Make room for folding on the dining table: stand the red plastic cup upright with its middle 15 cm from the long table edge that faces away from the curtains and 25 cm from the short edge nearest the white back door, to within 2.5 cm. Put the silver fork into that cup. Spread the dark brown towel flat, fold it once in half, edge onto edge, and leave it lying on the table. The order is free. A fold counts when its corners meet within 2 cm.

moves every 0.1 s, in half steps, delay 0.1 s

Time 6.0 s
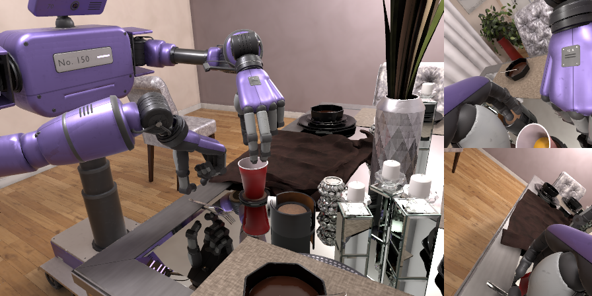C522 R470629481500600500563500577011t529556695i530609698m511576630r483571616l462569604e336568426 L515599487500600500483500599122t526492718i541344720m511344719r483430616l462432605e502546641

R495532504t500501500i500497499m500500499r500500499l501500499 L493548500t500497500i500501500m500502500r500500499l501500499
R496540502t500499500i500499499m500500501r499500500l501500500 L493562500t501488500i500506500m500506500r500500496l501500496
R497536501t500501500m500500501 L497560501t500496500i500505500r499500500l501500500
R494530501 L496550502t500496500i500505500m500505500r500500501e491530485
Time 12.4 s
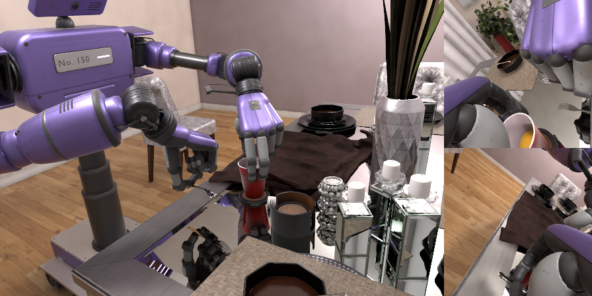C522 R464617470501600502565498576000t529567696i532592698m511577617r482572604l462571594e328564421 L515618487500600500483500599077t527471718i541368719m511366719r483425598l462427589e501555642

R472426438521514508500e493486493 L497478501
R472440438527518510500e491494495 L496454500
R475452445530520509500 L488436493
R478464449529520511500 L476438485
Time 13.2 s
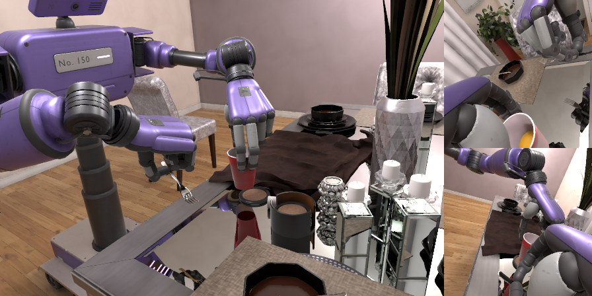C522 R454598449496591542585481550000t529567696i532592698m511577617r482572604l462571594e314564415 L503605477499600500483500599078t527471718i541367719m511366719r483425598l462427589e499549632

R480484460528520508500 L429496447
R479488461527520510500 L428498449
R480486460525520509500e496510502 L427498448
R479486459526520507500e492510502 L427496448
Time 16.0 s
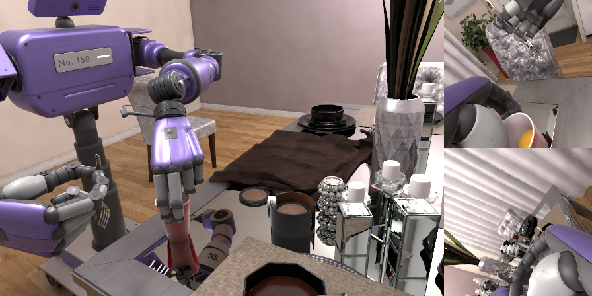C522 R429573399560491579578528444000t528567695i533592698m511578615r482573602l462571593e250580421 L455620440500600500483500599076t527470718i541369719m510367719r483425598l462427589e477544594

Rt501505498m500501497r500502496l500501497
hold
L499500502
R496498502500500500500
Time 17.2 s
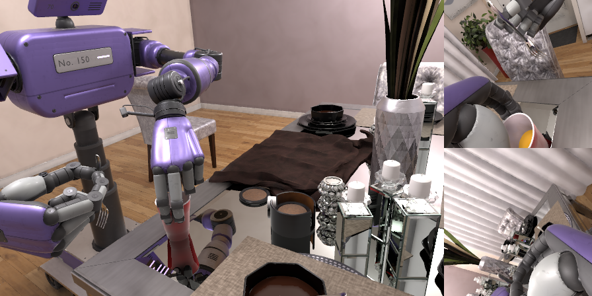C522 R429573399559490580579528445000t528568696i532592698m511579611r483575598l461573589e250581421 L455620440500600500483500599077t527471718i542368720m510366720r483425598l461427589e477544594

Lt500503500i500496500m500496500l501500500
Lt500506500i500493500m500494500r501501502l500501502
Lt500513500i500486500m500487500r500500506
Lt499511500i500488500r500501507l501503509
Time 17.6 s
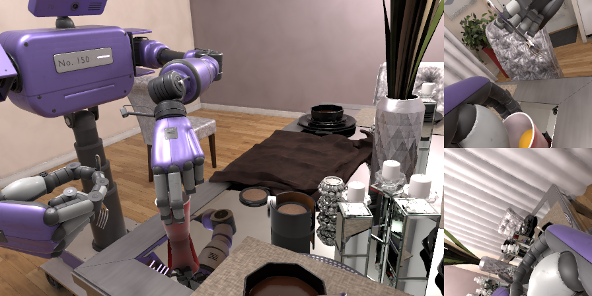C522 R429573398559490580579528445000t528568696i532592698m511579611r483575598l461573589e250581421 L455620440500600500483500599095t527479718i542358720m510357720r483426601l461428591e477544594

Lt499506500r500502505l501502505
Lr500506508l502504506
Lr500504507l502502505
hold
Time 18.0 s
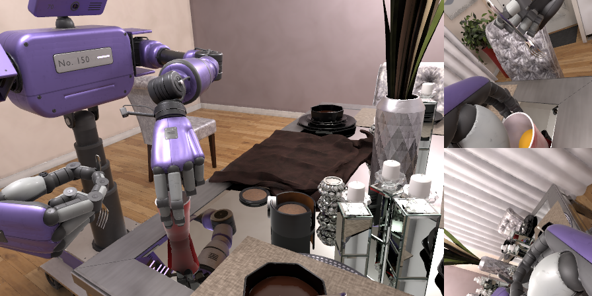C522 R429573398559490580579528445000t528568696i532592698m511579611r483575598l461573589e250581421 L455620440500600500483500599108t526485718i542352720m510351720r483430610l462432599e477544594

Lr499500503l501500503
Ri501494496m500500499 Lr499499503l500500503
Ll500499502
hold
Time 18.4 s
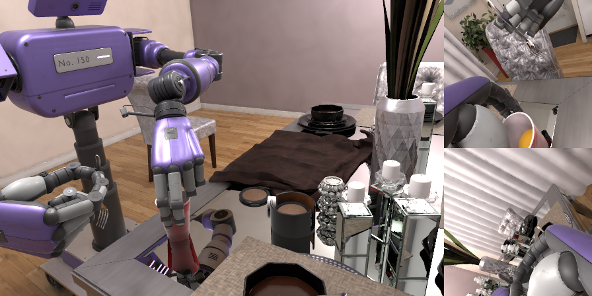C522 R429573398559490580579528445000t528567696i532592698m511579610r483575598l461573589e250581421 L455620440500600500483500599108t526485718i542352720m510351720r482430615l463432603e477544594

Rt501503499i501496497r499500500
Rm500499503r499499502l501500502
Ri501496498m500499504r500499503l501499503 L497488501
L499464502
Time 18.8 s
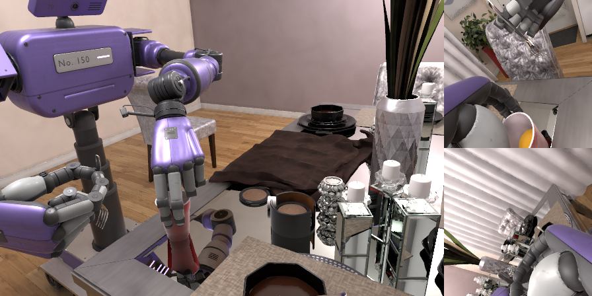C522 R429573398559490580579528445000t528567695i532592698m511578612r482574600l461573591e250581421 L455620440500600500483500599108t526485718i542352720m510351720r482430615l463432604e477544594

Rm500499503r500499502l501499502 L501436506m501500500
L507414516500498500500e503466499
L515416533t500499500m500501500e515464514
L531442559502494501500t500496500i500502500m500503499r500500498l501500498e532478539
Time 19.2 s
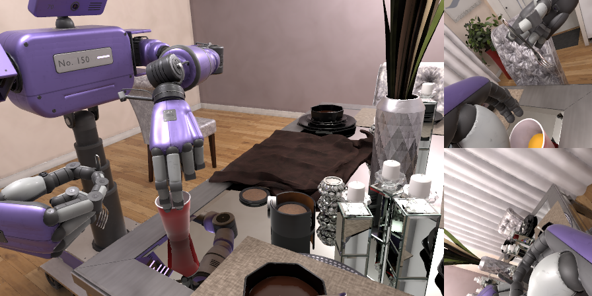C522 R429573398559490580579528445000t528567696i532592698m512577615r482573603l462571593e251581421 L457604443501600499482502598107t526485718i542351720m511351720r482430615l463432604e480535597

L545472580502492501500t500501500i499500500m500501500r501500500l501500500
L555490590503492502500t500497500i500502500m500502500r500500499
R499496502500502500500 L554496592505492503500t500499500r500500501
L552498591508492503500i500501500e538506568
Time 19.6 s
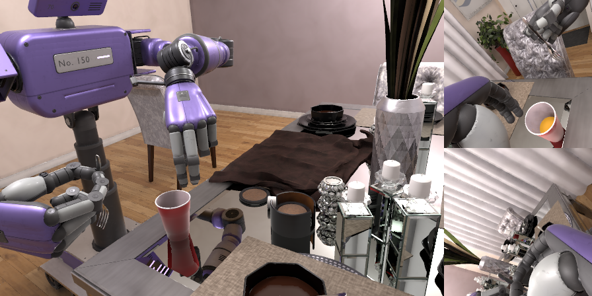C522 R429573398559490580579528445000t528567696i532592698m512577615r482573603l462571593e250581421 L468599461501600496475504597103t526482718i542353720m511353720r483430615l463432604e493535615

R503498511 L552498591508492503500t500495500i500503500m500503500r500499497l500499498e532502562
R522498530 L554496592508492503500t500496500i500504500m500504500r500500501l500500501e529504563
R546498552 L554498592508492503500t500498500i500502500m500502500r499500500l500500501e527506563
R564498568 L554500592508492503500i500501500m500502500r500500502e524506564
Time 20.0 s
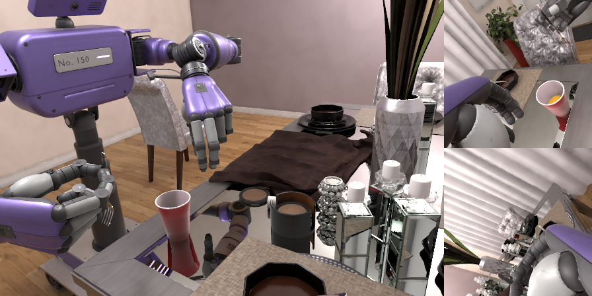C522 R434573404559490580579528445000t528567696i532592698m512577615r482573603l462571593e253582420 L479599481501600497468504595096t527479718i542356720m511357720r483430615l463432604e501534634

R570496576 L552498591508492503500e521506565
R571494579 L552496591506492501500t500496500i500502500m500503500r500500498l501500498e518504565
R571496579 L552498591506492501500i500505500m500505500r500501500l501500500e516504566
R569496578 L554498592506492501500t500496500i500505500r500500501e512504564
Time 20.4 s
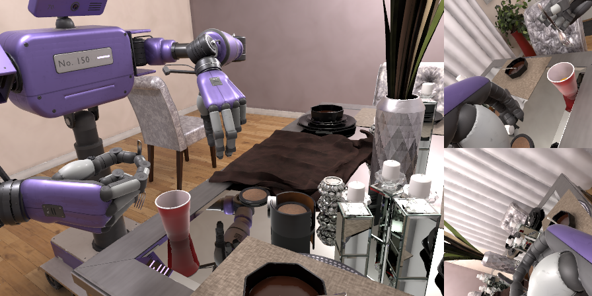C522 R450573421558490580579528446000t528567696i532592698m512577615r482573603l462571593e263585420 L490598500501600497462503593090t527476718i542359720m511360720r483430614l463432603e506534654

R562498571 L552498591508492503500t500496500i500505500m500504500l500500501e509504565
R548496556 L550498587506492501500t500498500i500501500r500500499e507504565
R531496538 L545498580506494501500i500502500m500502500r499500500e504502554
R513498517499504502500 L535500564506494501500t500499500r499500500
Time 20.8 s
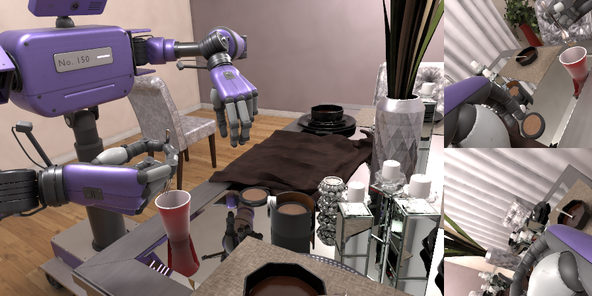C522 R461572433559489580579527445000t528567696i532592698m511577615r482573603l462571593e271586419 L501598519500600497457503590083t527473718i541363720m511364720r483430615l463432604e508534673

R501500506 L525500544t500495499i500504499m500503499r500499497l501500498
L511500521t500499500i500501500m500501500r501500500l501500500
Lt499500500m500499500r500500501
L497500501
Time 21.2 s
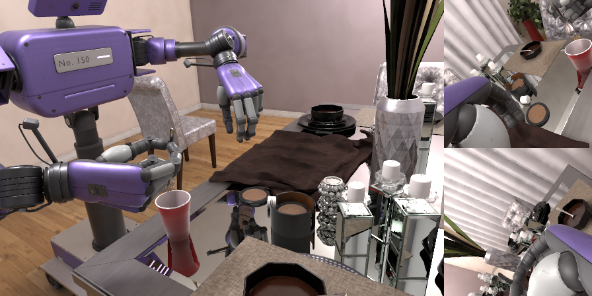C522 R462573433560490579578528444000t528567696i532592698m512577615r482573603l462571593e270585419 L504598525500600499456501590080t527472718i541365719m511366719r483430615l463432604e508534678

Lm500499500
hold
hold
R497496501 L496496502
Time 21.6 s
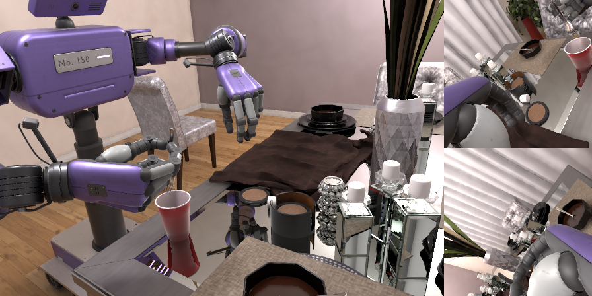C522 R462573433560490579578528444000t528567696i532592698m512577615r482573603l462571593e270584419 L504598525500600500455500590081t526472718i542365720m511365719r482430615l463432604e508534677

hold
hold
hold
hold
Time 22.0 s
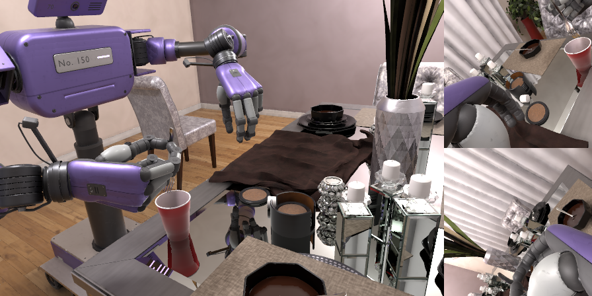C522 R462573433560490579578528444000t528567696i532592698m512577615r482573603l462571593e270584418 L504598525500600500455500590081t526472718i542365720m511365719r482430615l463432604e508534677

R499526502 L512502526500496500500t500499500i500501500m500501500
R499556502 L527504552500494500500
R499576502501500498500 L538508568500494500500t500496500i500502500m500502500r500500499l500500499
R501580503 L541510575501494503500t500497500i500503500m500502500r500500501l500500501e495510561
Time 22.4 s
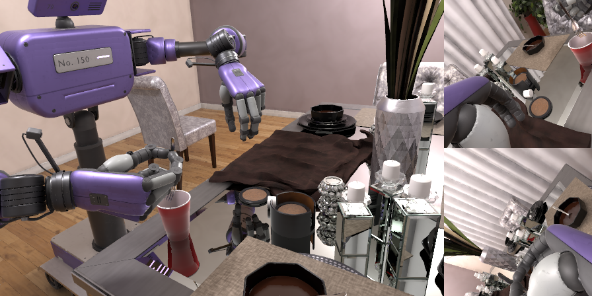C522 R462583433560491580578528444000t528567696i532592698m512577615r482573603l462571593e271591422 L509599534501600500452501588078t526470718i541366720m511366719r482430615l463432604e508535687

R499584502 L540510576501494503500t500497500r500500499l500500499e493508557
R498580503501500498500 L541508577502494501500t500499500i500502500m500502500r500500501l501500500e491508556
R498570503 L541510577502492501500t500497500i500502500r500500499l501500499e490510550
R499558502 L544510577502492501500t500499500m500502500r500500501l500500501e489506552
